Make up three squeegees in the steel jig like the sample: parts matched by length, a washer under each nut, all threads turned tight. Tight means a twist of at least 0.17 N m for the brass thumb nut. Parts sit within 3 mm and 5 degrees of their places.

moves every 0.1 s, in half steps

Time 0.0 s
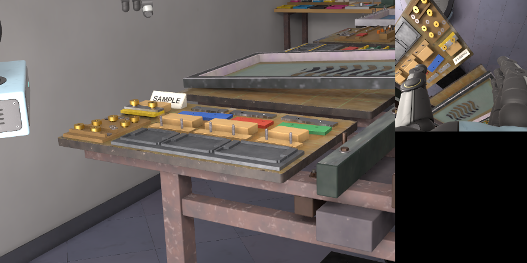C517 R462537679501600500476501597152t500408676i530590678m500590678r470590678e419415586

hold
B495500500
B482500500
B467500500
B458500500
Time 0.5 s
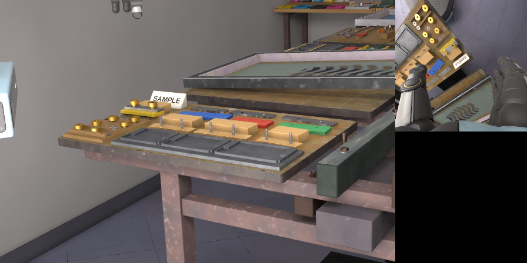C517 R453537676500600500476501597152t500408676i530590678m500590678r470590678e412415584

B459500499
B470500499
B486500500
hold
hold
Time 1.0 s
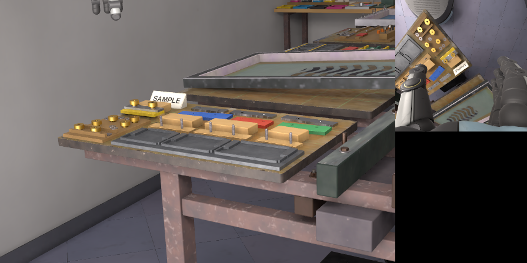C517 R443537674501600500476501597152t500408676i530590678m500590678r470590678e400415581

hold
hold
R511496490500504500500t500503500i500497500m500497500r500497500
R528494478502510501500t500507500i500493500m500493500r500493500
R548494458501522503500t500509500i500491500m500491500r500491500
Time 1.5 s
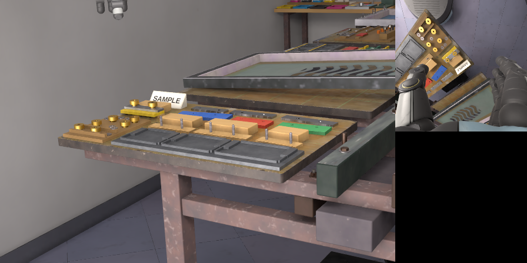C517 R446536671500600500481500598148t500413677i530585679m500585679r470585679e400414580

R565498440499534502500t500510499i500490499m500490499r500490499
R582500427500548500500t500501501i500500501m500500501r500500501
R592500419500560500500t500510502i500496501m500496501r500496501
R598498415500570500500t500498500i500498500m500498500r500498500
R599500413498576499500t500502499i500498499m500498499r500498499
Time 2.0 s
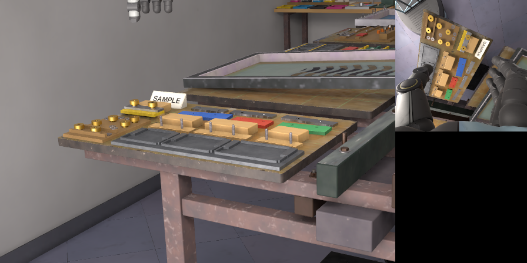C517 R470536650500600501534500594133t500420678i530577679m500577679r470577679e401413574

R598500415498582499500t500500498i500499499m500499499r500499499
R596502414498584499500t500505500i500498500m500498500r500498500
R593518417500586500500t500516503i500492502m500492502r500492502
R585540425500586500500t500500499i500499500m500499500r500499500
R571570436498584499500t500503500i500498500m500498500r500498500
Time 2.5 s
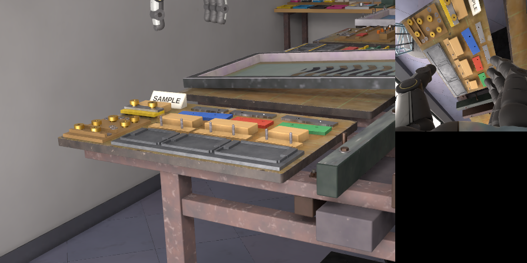C517 R494542628499600501591500542123t500427678i530573679m500573679r470573679e409416572

R558594450498584499500t500493498i500503499m500503499r500503499
R550610457498582499500
R547614460499578497500
R545614459499572497500
R542612460499566497500
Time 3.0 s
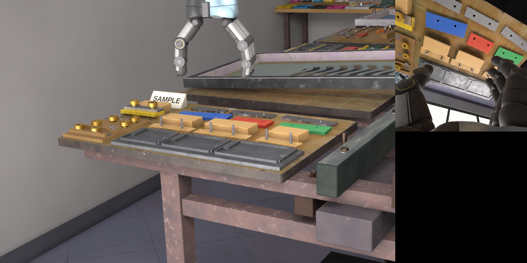C517 R507571616499600500596501470130t500422676i530576678m500575678r470575678e425425581

R540602466501552498500
R533586471501540498500
R523562478501526498500
R516540485499514497500
R508520493499506497500
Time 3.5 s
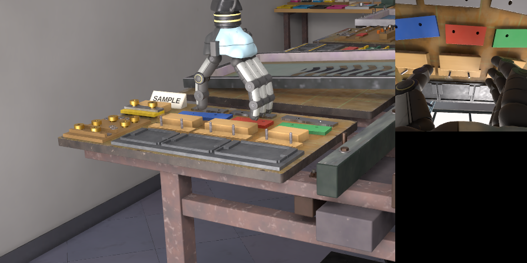C517 R514589610500600500583500445130t500422676i530576678m500576678r470576678e437436587

hold
hold
hold
hold
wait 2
R498510504
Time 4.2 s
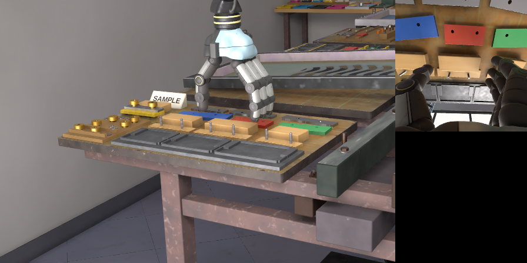C517 R514589610500600500583500445130t500422676i530576678m500576678r470576678e438436588

R497520507501500503500
R497528507
R498530504
R497528501
R498522499
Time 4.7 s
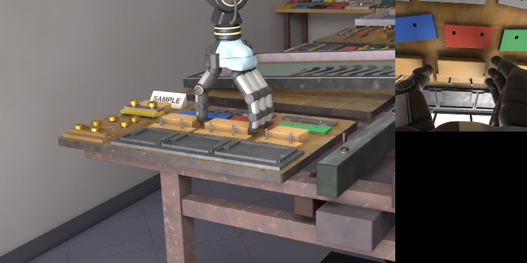C517 R513596611499600500583501445130t500422676i530576678m500576678r470576678e441439589

R499514497
hold
R500500500
hold
Rt500504500i500499500m500499500r500499500
Rt500507500i500496500m500496500r500496500
Rt500510500i500493500m500493500r500493500
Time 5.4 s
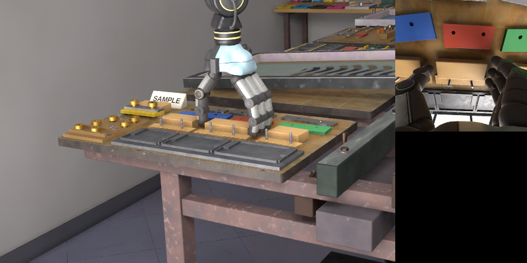C517 R513597611499600500583501445126t500425676i530574678m500574678r470574678e442440590

Rt500510500i500490500m500490500r500490500
Ri500489500m500489500r500489500
Rt500499500i500501500m500501500r500501500
Rt500499501i500502500m500501500r500501500
Rt500505501i500501500m500499500r500499500
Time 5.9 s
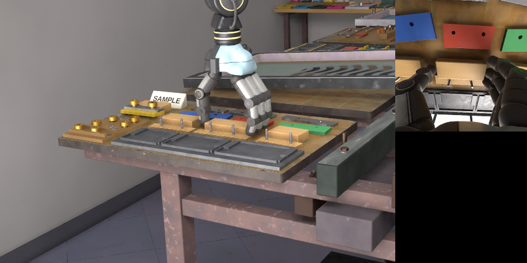C517 R513597611499600500583501445115t500429676i530567678m500568678r470568678e442440590

Rt500512501i500493500m500492500r500493500
Rm500492500r500492500
Rt500511500i500493500m500491500r500491500
hold
Rt500512500
R500498500
R501490498i500496501
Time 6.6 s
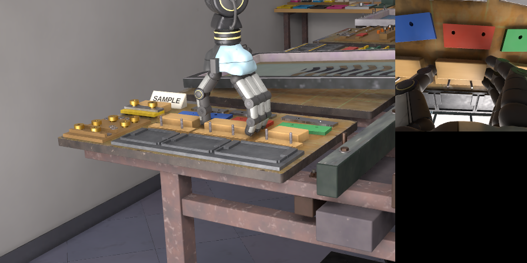C517 R513598611499600500583501445111t500432676i530563678m500566678r470566678e442440590

R502478496501498498500
R502468492
R504460486
R509462471
R515470454
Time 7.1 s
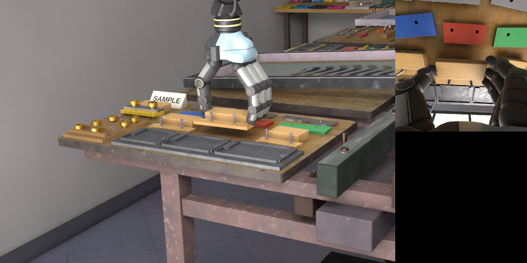C517 R514590608500600501584500445111t500432676i530563679m500566678r470566678e438436586

R521480435
R525490421
R528496410
R530500406498502499500
R528506410
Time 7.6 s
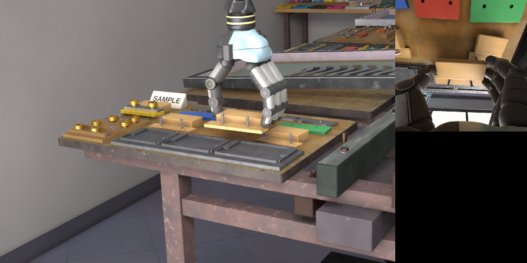C517 R521587586500600500583500445111t500432676i530563679m500566678r470566678e441434575

R523512420
R518516436
R516518450
R511518467
R506514477
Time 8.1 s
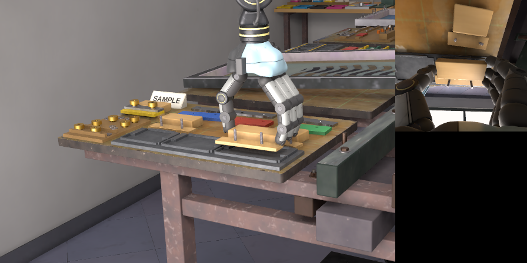C517 R525591570500600500583500445111t500432676i530563679m500566678r470566678e447437568

R503508488
hold
hold
hold
hold
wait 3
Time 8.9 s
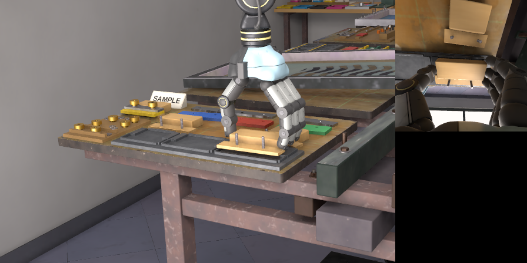C517 R526592569500600500583500445111t500432676i530563679m500566678r470566678e448438568

R498502499501500503500
hold
R499504497
R498506499
R500508500
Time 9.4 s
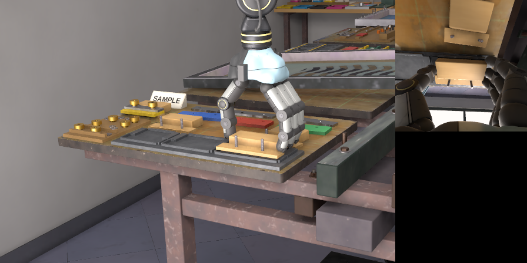C517 R525594569499600500583501445111t500432676i530563679m500566678r470566678e449438567

R500510500
R500510500
R500510500
R500508500
R500498500
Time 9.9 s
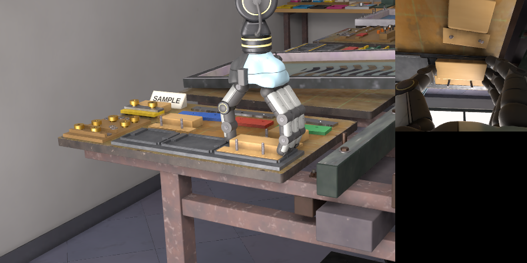C517 R526596569500600500583500445111t500432676i530563679m500566678r470566678e450440568

hold
hold
Rt500512501i500497500m500492501
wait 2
R498500499t500509501i500498500m500494501r500494501
Rt500503500i500499500m500498500r500498500
Rt500499500i500501500m500501500r500501500
hold
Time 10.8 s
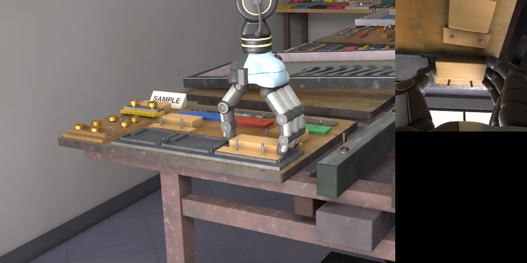C517 R526596569499600500583501445112t500431676i530563679m500567678r470566678e450439568

Rt500499500i500501500m500501500r500502500
Rt500499500i500502500m500501500
Rt500497500i500504500m500503500r500504500
Rt500493500i500509500m500506500r500509500
Ri500512499m500506500r500512499
Ri500511499r500513499
Rt500498500r500514498
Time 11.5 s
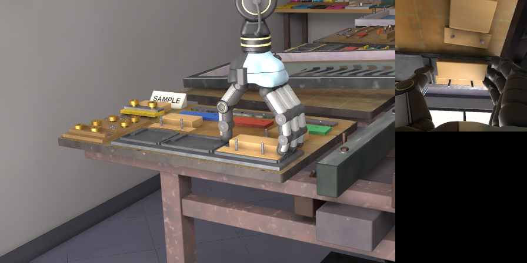C517 R525595569499600500583501445127t500424676i530576678m500574678r470568679e450439568

Ri500500499r500515498
Ri500497500r500516498
Rr500517497
Rr500518496
Rr500504498
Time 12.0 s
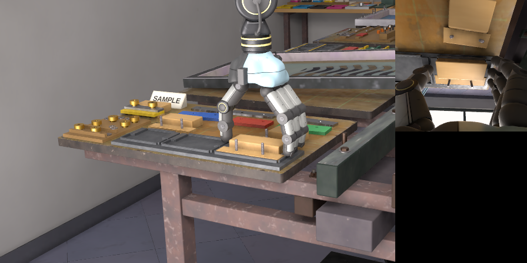C517 R526596569499600500583501445128t500423676i530575678m500574678r470583677e450439568

R500498500r500493501
R499488502r500491502
R498476504
R488466517
R474466537r500498500
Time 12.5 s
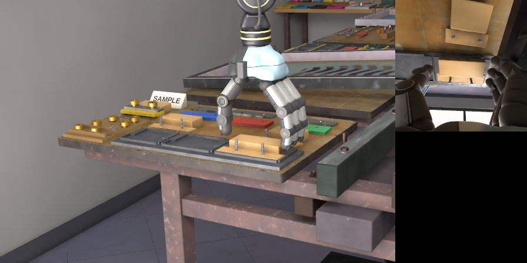C517 R525591570499600500583501445128t500423676i530575678m500574678r470576678e447437568

R456478563
R440488587
R430496600498500499500
R427498607
R424500608
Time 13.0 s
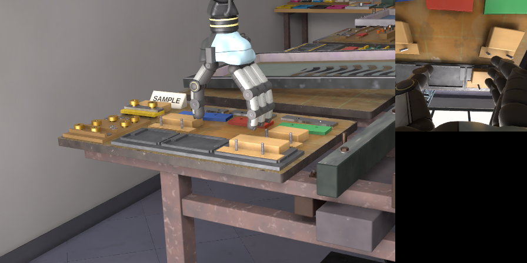C517 R511588590500600500583500445128t500423676i530575678m500574678r470574678e436431579

R427500607
R427500607
R427500607
R432502596
R443504582502500501500
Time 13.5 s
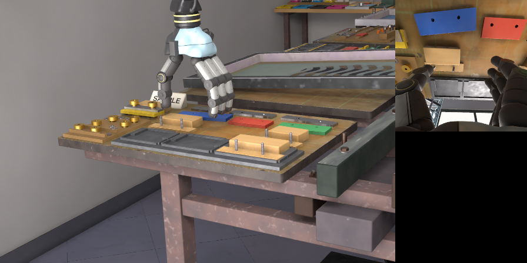C517 R490588621500600499583499445128t500423676i530575678m500574678r470574678e424429592

R461510557
R475514535
R488512517
hold
R500500500
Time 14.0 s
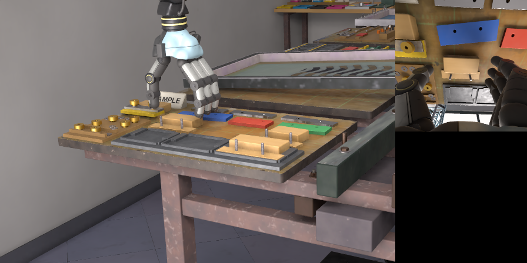C517 R484591630500600500583500444128t500423676i530575678m500574678r470574678e422430597

hold
hold
hold
hold
R500514500t500503500i500496500m500496500r500496500
R502526501t500505500i500494500m500494500r500495500
